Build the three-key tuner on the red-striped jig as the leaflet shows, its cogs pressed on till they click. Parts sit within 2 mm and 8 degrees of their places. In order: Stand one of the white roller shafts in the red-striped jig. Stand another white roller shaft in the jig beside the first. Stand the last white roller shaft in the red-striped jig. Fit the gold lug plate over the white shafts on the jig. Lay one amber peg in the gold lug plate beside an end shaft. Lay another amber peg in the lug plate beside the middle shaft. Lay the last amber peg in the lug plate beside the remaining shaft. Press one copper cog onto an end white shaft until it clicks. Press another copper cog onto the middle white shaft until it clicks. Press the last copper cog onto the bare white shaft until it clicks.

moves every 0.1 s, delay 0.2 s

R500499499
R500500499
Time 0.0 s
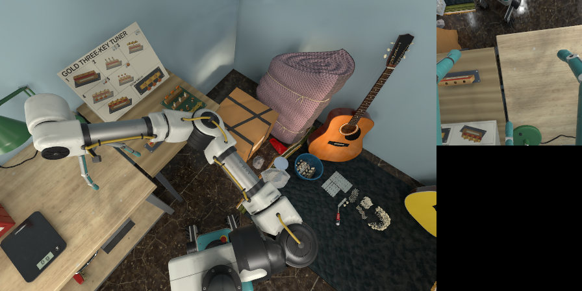C565 R405674315500600500403500476175t500404700i583548700m417548700e488639326

Re500499500
Re501498500
Re502496500
Re503495500
Re505492501
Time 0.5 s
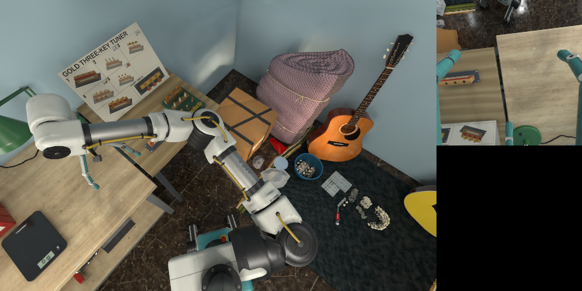C565 R405675316500600500403500476175t500404700i583548700m417548700e488641326

Re504492500
Re504491500
R500500498e505490500
Re506488501
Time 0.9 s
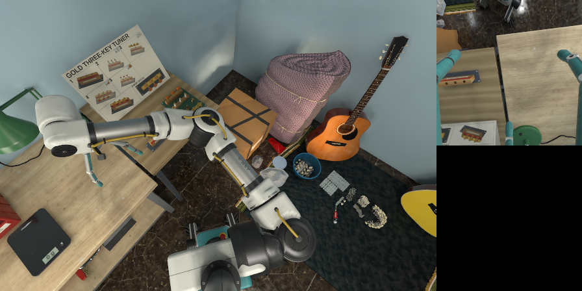C565 R404682320500600500403500476175t500404700i583548700m417548700e489644330

Re505489501
Re503490500
Re504491500
R500498499e503490500
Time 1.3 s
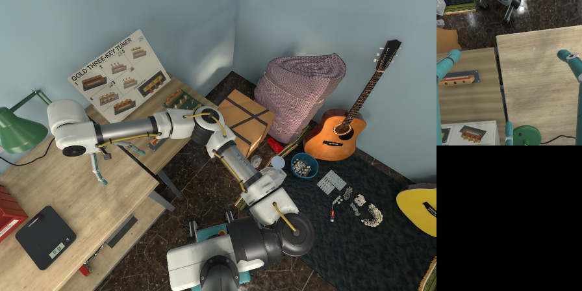C565 R403691324500600500403500476175t500404700i583548700m417548700e489649334

Re504490501
Re502492500
R500499499
hold
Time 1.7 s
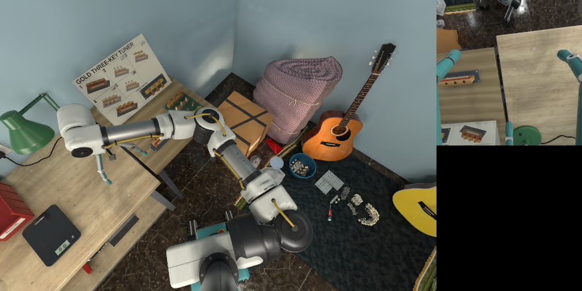C565 R402698326500600500403500476175t500404700i583548700m417548700e490653337

hold
hold
hold
R501498499
B500500502
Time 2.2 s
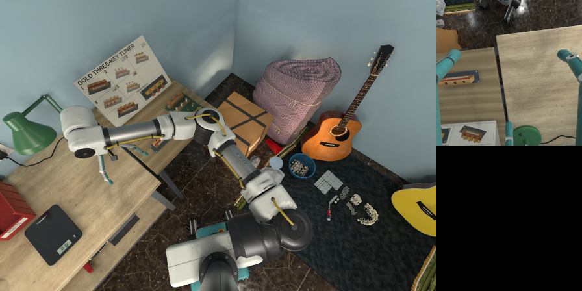C565 R402701326500600500403500476175t500404700i583548700m417548700e490655337

R502498500500501500500 B501499503
R502499501 B501499505
R504499503500502500500 B501499506
R505499503 B501498507
R505499503500502500500 B501498509
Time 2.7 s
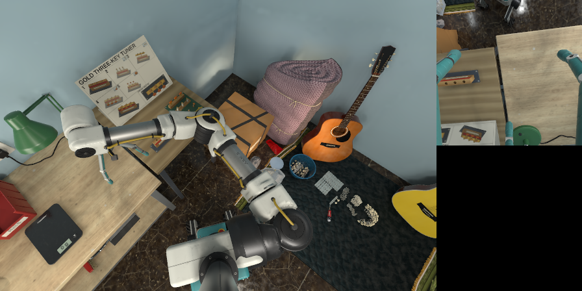C565 R403701327500600500403500477175t500404700i583548700m417548700e491655337

R506499505500502500500 B502498511
R507499505500503500500 B502498511
R507499506500503500500 B502497512
R509499506500504500500 B502497514
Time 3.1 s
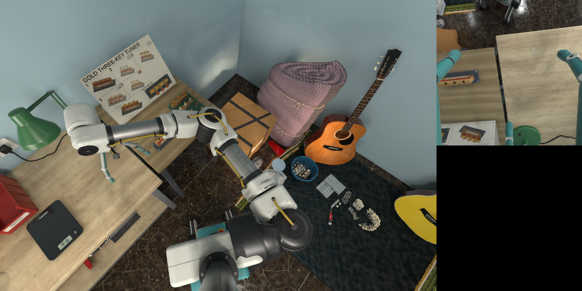C565 R404701329500600500402500479175t500404700i583548700m417548700e492655339

R509498507500504500500 B503497516
R510499508500504500500 B503497516
R510499508500504500500 B503497517
R511499508500504500500 B503497518
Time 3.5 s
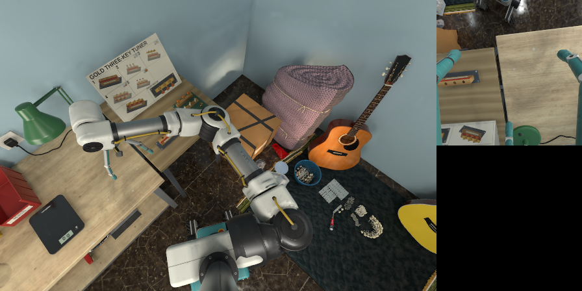C565 R407701331500600500401500484175t500404700i583548700m417548700e495655340

R512499508501505500500 B503496519
R512499508501505500500 B503496520
R514499509500505500500 B504496521
R514499509500505500500 B504495522
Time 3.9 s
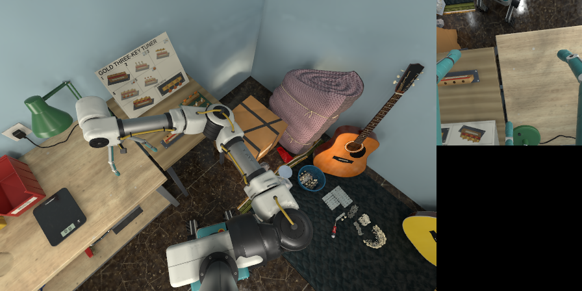C565 R411701334500600500401500489175t500404700i583548700m417548700e499656342

R514499509500506500500e515499507 B504495522
R516499509500506500500 B504495523
R516498509500506500500 B504496523
R516500509500506499500 B504496524
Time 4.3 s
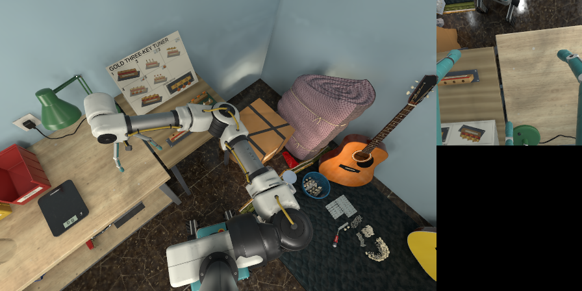C565 R416701338500600500400500495175t500404700i583548700m417548700e504657344

R515499509500506499500 B504495524
R515499508500506499500 B504495524
R517499508500506500500 B504495524
R517499508500506500500 B504495525
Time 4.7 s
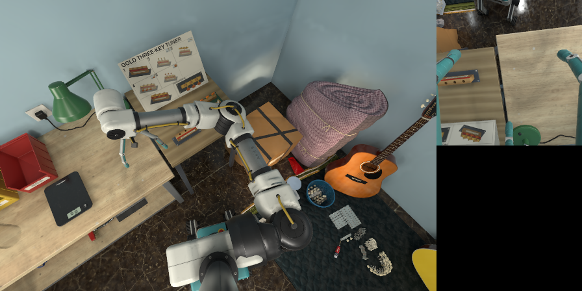C565 R421701341500600500400500503175t500404700i583548700m417548700e509658347

R517499507500506500500 B504495525
R517499507500506500500 B504495524
R517499506500506500500 B504495524
R517499507500506500500 B504496524
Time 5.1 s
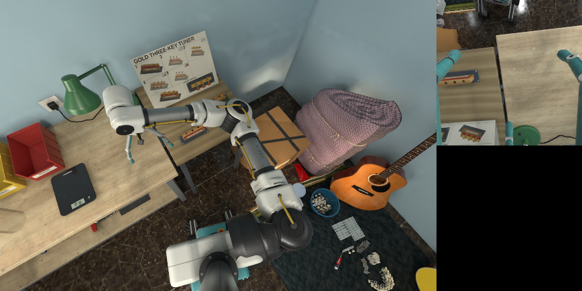C565 R427701345500600500401500510175t500404700i583548700m417548700e514659349

R516499506500506500500 B504496524
R516499506500506499500 B504495523
R515499504500506499500 B504495522
R516499504500505500500 B504496522
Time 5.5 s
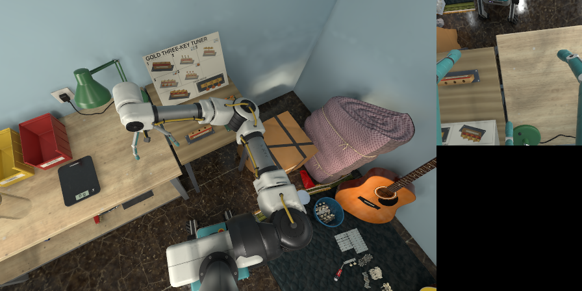C565 R433701347499600500402499518175t500404700i583548700m417548700e520660350

R516500504500505500500 B503496522
R515500504500505500500 B503496521
R514499503500505499500 B503496520
R514499503500505500500 B503496519
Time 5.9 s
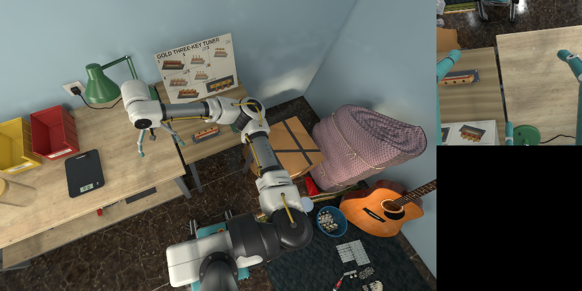C565 R439701349499600500403499524175t500404700i583548700m417548700e525661351

R513499502500505500500 B503496518
R512499502500504500500 B503497516
R511499502500504500500 B503497515
R510499501500504499500 B503497515
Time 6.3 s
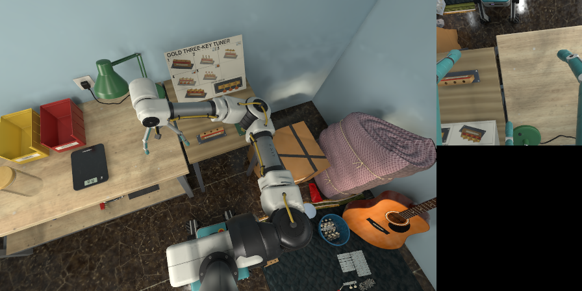C565 R444701351500600500405500530175t500404700i583548700m417548700e530661352

R510499501 B502497514
R509499501500503500500 B502497512
R508499500500503500500 B502498511
R507499500 B502498510
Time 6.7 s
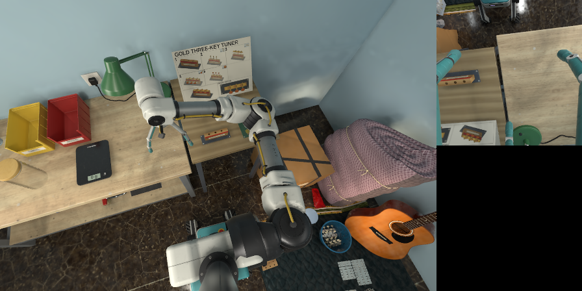C565 R448701352500600500406500535175t500404700i583548700m417548700e534662352

R506499500500502500500 B501498508
R505499499500502500500 B501499507
R504499499 B501499506
R502499499 B501499504
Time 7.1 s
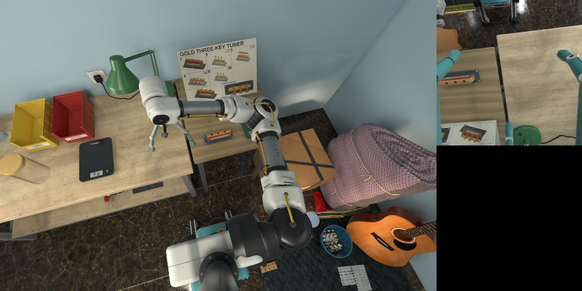C565 R451701352500600500407500537175t500404700i583548700m417548700e537662353

R501499499 B500499503
R501499499500501500500
R500499498
hold
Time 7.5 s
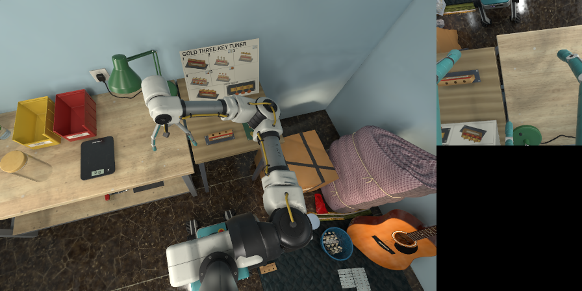C565 R453701352500600500408500539175t500404700i583548700m417548700e538662353

hold
R508500501t500504500i497498500m503498500e513494501
R519502504500499500500t500509500i492495500m508495500e528485502
R536504509t500512500i490494500m510494500e548475501
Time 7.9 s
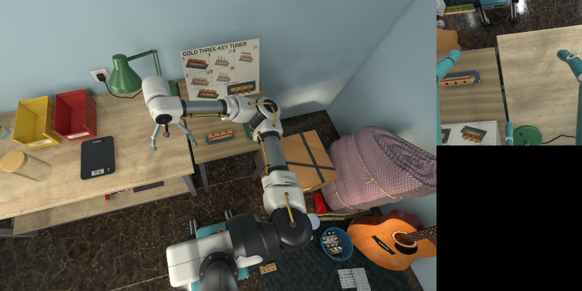C565 R453701352500600500408500539175t500404700i583548700m417548700e538663353

R549506512500498500500t500511500i490495500m510495500e560469498
R557507514500498500500t500511500i490495500m510495500e568466492
R560508514500497500500t500511500i490495500m510495500e567477488
R560507514t500511500i491494500m509494500
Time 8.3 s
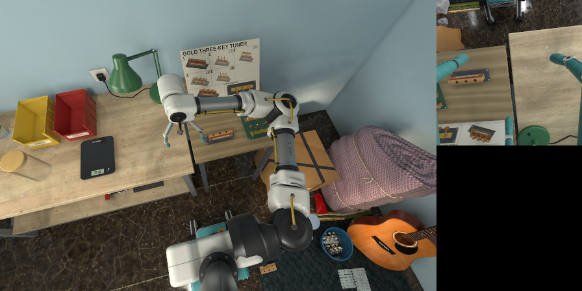C565 R466702356500600500407500538151t500418700i571541700m429541700e552654353

R560510513499498500500t500511500i491494500m509494500
R560510515500498499500t500511500i491494500m509494500
R559508515500497499500t500505500
R559508515t500520499i474485499m526485499
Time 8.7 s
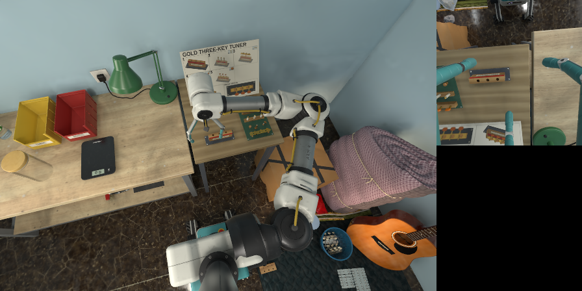C565 R487708362499600500406499535122t500433700i559534700m441534700e574651348

R560508514500498499500t500502500i498499500m502499500
R560508515500498499500
R560508515500498499500t500491500
R560508515500498499500
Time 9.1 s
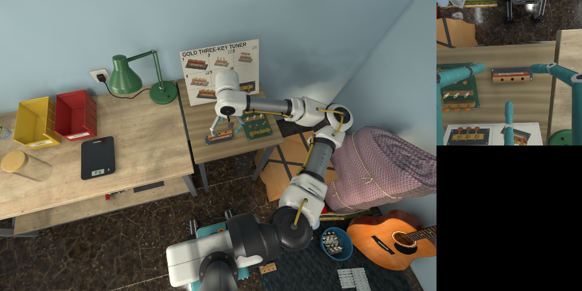C565 R508711367499600500405500532093t500445700i545526700m455526700e592654340

R559508515501497499500
R555508513
R549507511500498500500
R537505509
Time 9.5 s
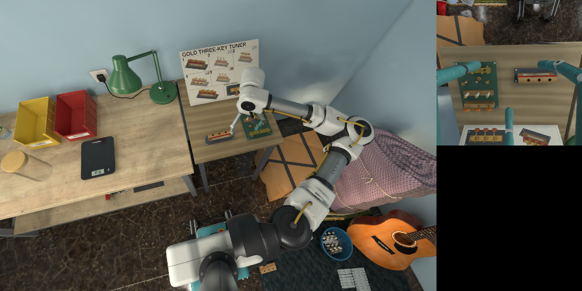C565 R529714373500600500404500529109t500439699i553530700m447530700e606656329

R526503506500499499500
R513500503
hold
hold
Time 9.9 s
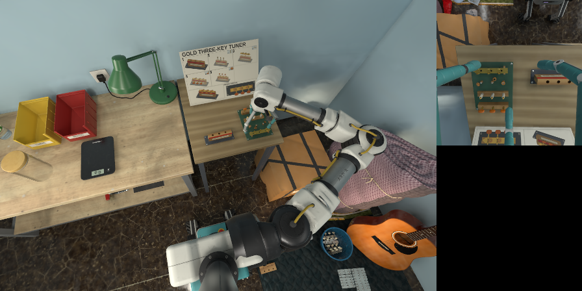C565 R542717376500600500404500528109t500439699i553530700m447530700e614657321

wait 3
R498498498
R498498497
hold
R498498498
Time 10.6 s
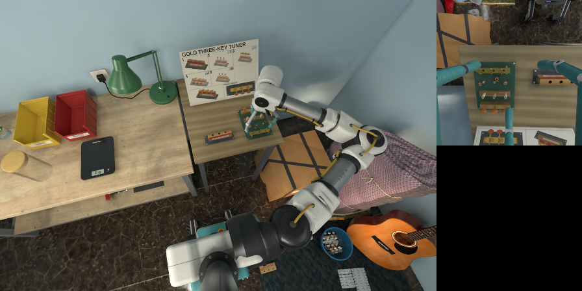C565 R543717376500600500404501528109t500439699i553530700m447530700e614657321

hold
hold
hold
R499504504500502500500t500505500i497498500m503498500e499498501
R498510512500504500500t500510500i492495500m508495500
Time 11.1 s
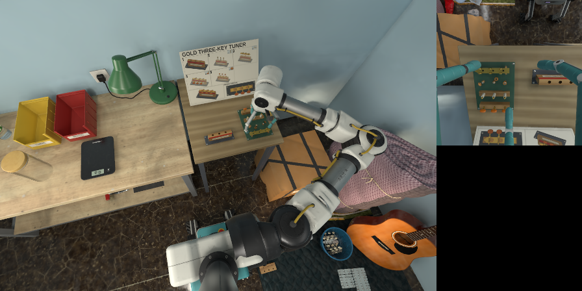C565 R543716376500600500404501528109t500439699i553530700m447530700e614657321

R496519523500507500500t500512500i490495500m510495500
R495527531500510500500t500512500i490495500m510495500
R495532536501512500500t500512500i490494500m510494500
R495533538501513500500t500512500i490494500m510494500
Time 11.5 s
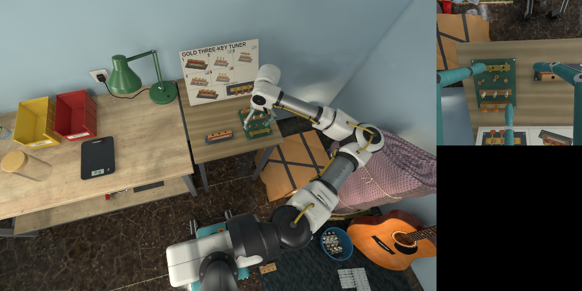C565 R542721382500600499406501533089t500450699i545526700m456526700e612657323

R494534538501513500500t500512500i490494500m510494500
R494534538501513500500t500512500i489494500m511494500
R495532536501512500500t500512500i489494500m511494500
R496527532502510500500t500512500i489494500m511494500e481509514
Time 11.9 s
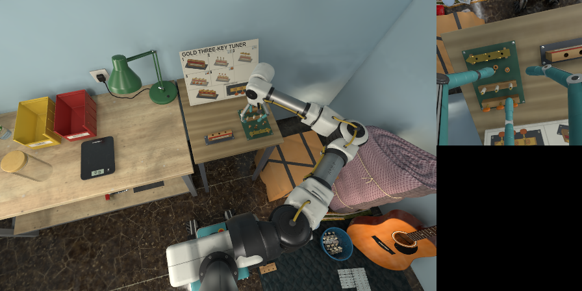C565 R540733395500600499412501548060t500465700i532519700m468519700e605662329

R497520523502508500500t500512500i489494500m511494500
R497513516502505500500t500505500i490494500m510494500
R498506507501503500500t500505500i495497500m505497500
R499502502t500504499i495497498m505497498
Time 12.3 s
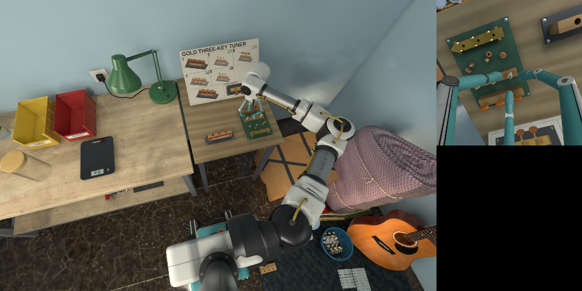C565 R539742406500600500418500558029t500481700i519511700m481511700e598665334

Rt500514496i485491494m515491494
Rt500501500i499500500m501500500
Rt500497501i503502502m497502502
R499500499
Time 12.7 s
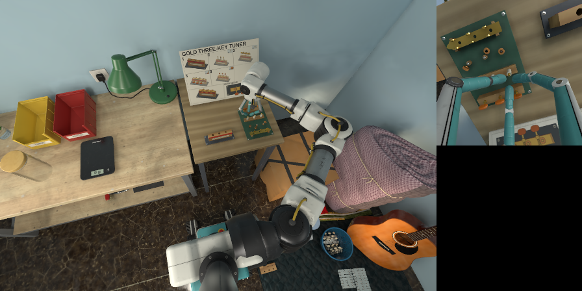C565 R539743408500600500419500559004t500491697i507504696m493504696e597666335

R499507499
R499515499
R499519499
R499519499
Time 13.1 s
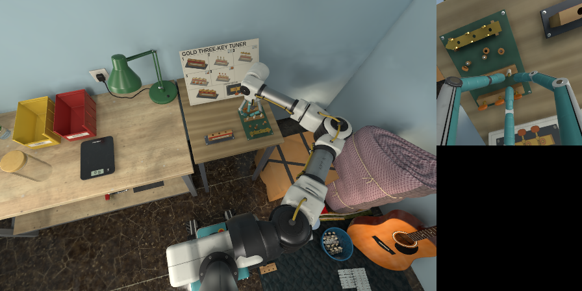C565 R539745408500600500419500559018t500484699i513508700m487508700e597666335

R499517499
R500514498
R500508499
hold
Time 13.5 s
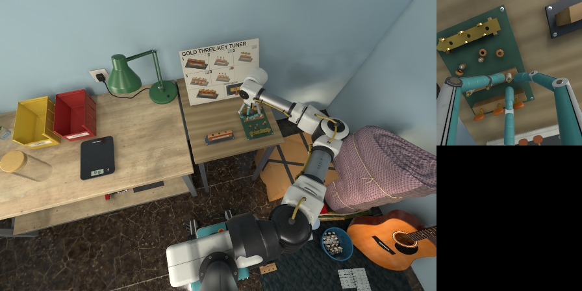C565 R539752408500600500419500559018t500484699i513508700m487508700e596669335

R499500499
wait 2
Rt500504500i496497500m504497500
hold
Rt500504500i495497500m505497500
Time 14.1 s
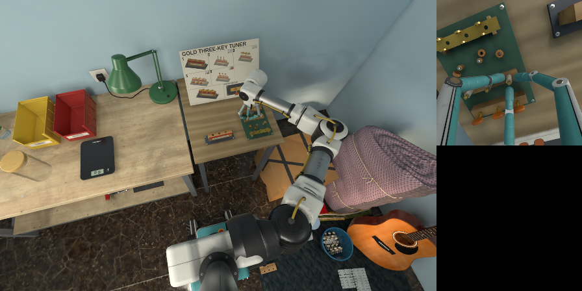C565 R539753408500600500419500559018t500484699i513508700m487508700e596670335

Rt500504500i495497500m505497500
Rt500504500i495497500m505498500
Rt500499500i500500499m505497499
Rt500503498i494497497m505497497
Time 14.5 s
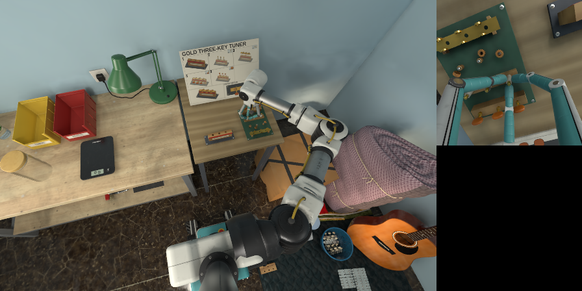C565 R539753408500600500419500559008t500489699i509505700m492505700e596670335

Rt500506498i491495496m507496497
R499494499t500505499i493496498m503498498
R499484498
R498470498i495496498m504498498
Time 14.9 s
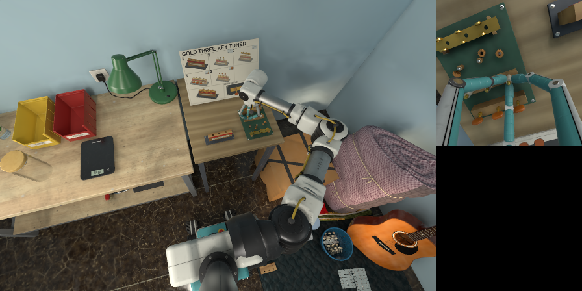C565 R539753408500600500419500559006t500489699i508505699m493504699e596670335

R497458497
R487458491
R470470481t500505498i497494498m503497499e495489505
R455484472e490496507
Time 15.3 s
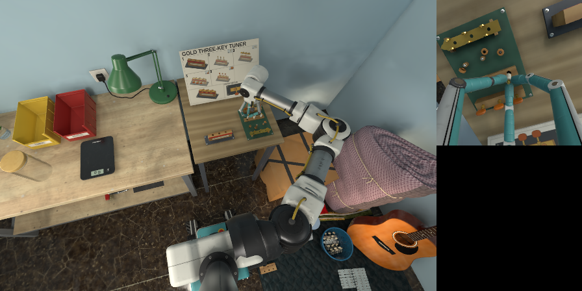C565 R539745408500600500419500559005t500489700i507506700m494504699e596667335

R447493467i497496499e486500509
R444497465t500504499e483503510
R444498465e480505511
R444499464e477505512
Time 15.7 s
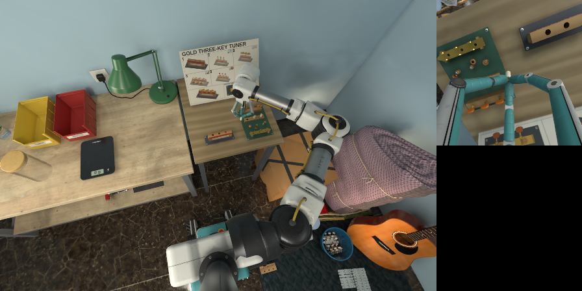C565 R526738400500600501419500559002t500490699i506503699m495503698e594665337

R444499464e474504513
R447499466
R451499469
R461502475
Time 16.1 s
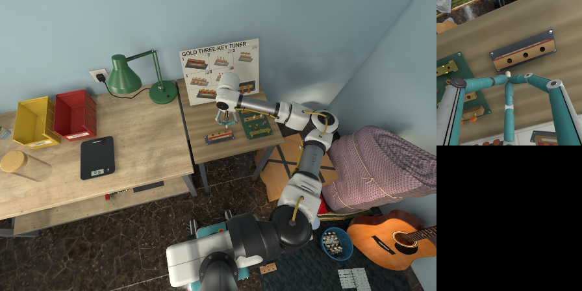C565 R506738388500600500419500559002t500490699i506503699m495503699e586666342

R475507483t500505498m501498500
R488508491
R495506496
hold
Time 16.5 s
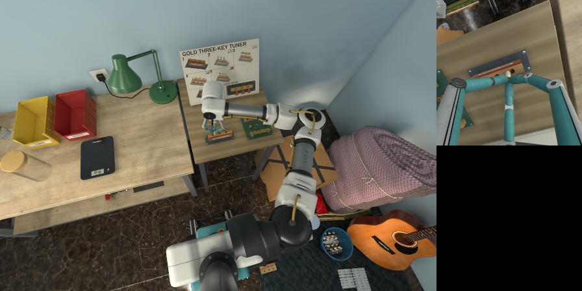C565 R493739379500600500419500559002t500490699i506503699m495503699e578668346

hold
Ri496494498m503497499
Rm504497498
R500500499
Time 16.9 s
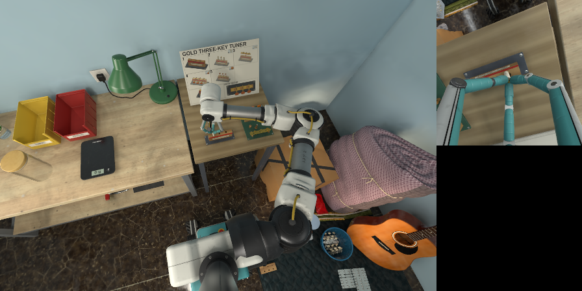C565 R491740379500600500419500559002t500491698i506504699m494503699e577669346

R500498499
R500497499501500502500m503497499
R501498499502500504500
R502498498504500506500t500503499i497496498m501498499
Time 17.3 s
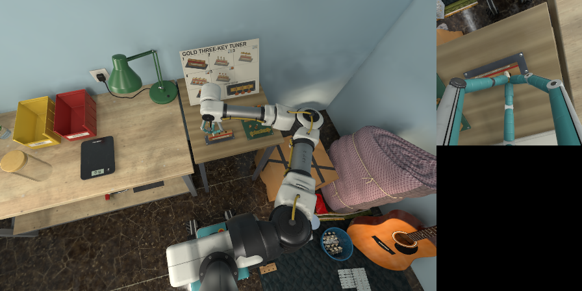C565 R491740379500600500419500559002t500491698i506504699m495502699e577669346

R502498498505500508500
R502499498505500509500
R502499498505500509500t500504499
R502499498504500507500
